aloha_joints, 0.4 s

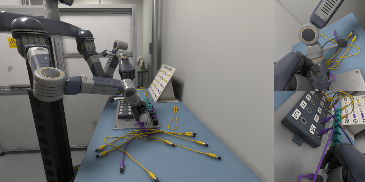R joints 31 64 -95 71 97 -48 -75, 528 -35 37, 26 3 -96, -15 99 0, 6, tips 18 32 104, 18 61 105, 7 43 71, -10 40 63, -21 40 56. L joints -21 37 -1 107 21 -110 -20, 439 -10 221, 0 0 -100, -58 82 0, 13, tips 15 -27 124, 16 -67 125, 6 -43 74, -10 -40 66, -21 -39 60. Torso joints 669. Base. Camera 716 -768 405, -25 93 -26, 97 26 -1
[-0.364, 0.638, -0.011, 1.866, 0.364, -1.918, -0.352, 0.14, 0.015, -0.027, 0.124, 0.016, -0.067, 0.125, 0.006, -0.043, 0.074, -0.010, -0.040, 0.066, -0.021, -0.039, 0.060, 0.546, 1.124, -1.664, 1.238, 1.691, -0.830, -1.304, 0.06, 0.018, 0.032, 0.104, 0.018, 0.061, 0.105, 0.007, 0.043, 0.071, -0.010, 0.040, 0.063, -0.021, 0.040, 0.056, 0.669, 0.000, 0.000, 0.000]

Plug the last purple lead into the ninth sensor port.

[-0.364, 0.638, -0.011, 1.865, 0.364, -1.918, -0.352, 0.14, 0.015, -0.027, 0.124, 0.015, -0.068, 0.125, 0.006, -0.043, 0.073, -0.010, -0.040, 0.066, -0.021, -0.039, 0.060, 0.556, 1.166, -1.650, 1.281, 1.697, -0.858, -1.260, 0.13, 0.017, 0.027, 0.107, 0.017, 0.067, 0.108, 0.007, 0.043, 0.075, -0.010, 0.040, 0.065, -0.021, 0.039, 0.059, 0.669, 0.000, 0.000, 0.000]
